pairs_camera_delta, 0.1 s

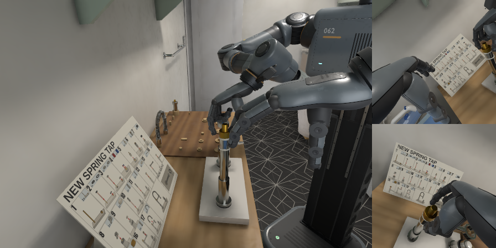R 107 16 615, -1 98 21, -95 -7 29, 26, tips 17 17 123, 26 76 125, 6 44 74, -13 40 66. L 138 33 344, -18 84 51, 90 35 -26, 96, tips 17 13 122, 29 -106 123, 6 -107 125, -18 -107 121. Base. Camera 570, -6 -90 -42

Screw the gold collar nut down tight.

R: position x=-1 y=+0 z=+0 rotation rx=-0.8 ry=-13.1 rz=-6.2 grip=+1 thumb thumb_x=+0 thumb_y=-1 thumb_z=+0 index index_x=+1 index_y=+0 index_z=+0 middle middle_x=+0 middle_y=+0 middle_z=+0 ring ring_x=+0 ring_y=+0 ring_z=+1 | L: position x=+0 y=-1 z=+1 | base forward=+0 left=+0 turn_left=+0.0
